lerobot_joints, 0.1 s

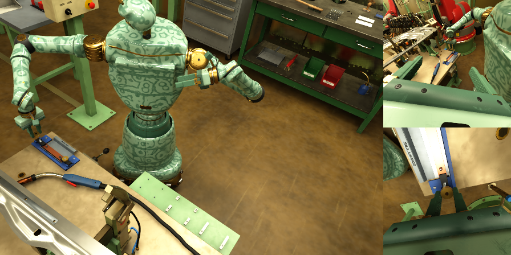R joints 93 92 -100 112 -122 83 -59, 391 -483 765, 1 -1 -100, 84 -54 1, 27. L joints 48 66 3 135 -67 74 -69, 363 166 1129, 10 -95 -29, -91 3 -41, 110. Torso joints 206. Base. Camera 1319 174 1824, -71 5 -70, -4 99 11
{"right_j1.pos": 93.4, "right_j2.pos": 91.6, "right_j3.pos": -100.2, "right_j4.pos": 111.9, "right_j5.pos": -122.5, "right_j6.pos": 83.0, "right_j7.pos": -59.4, "right_grip.pos": 25, "left_j1.pos": 48.3, "left_j2.pos": 66.3, "left_j3.pos": 2.7, "left_j4.pos": 135.1, "left_j5.pos": -67.5, "left_j6.pos": 74.1, "left_j7.pos": -68.6, "left_grip.pos": 100, "t1.pos": 206.4, "forward.pos": 0.0, "left.pos": 0.0, "turn_left.pos": 0.0}

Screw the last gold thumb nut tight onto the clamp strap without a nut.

{"right_j1.pos": 91.9, "right_j2.pos": 90.9, "right_j3.pos": -101.3, "right_j4.pos": 111.9, "right_j5.pos": -122.6, "right_j6.pos": 80.1, "right_j7.pos": -57.2, "right_grip.pos": 0, "left_j1.pos": 48.3, "left_j2.pos": 66.3, "left_j3.pos": 2.7, "left_j4.pos": 135.1, "left_j5.pos": -67.5, "left_j6.pos": 74.1, "left_j7.pos": -68.6, "left_grip.pos": 100, "t1.pos": 206.5, "forward.pos": 0.0, "left.pos": 0.0, "turn_left.pos": 0.0}
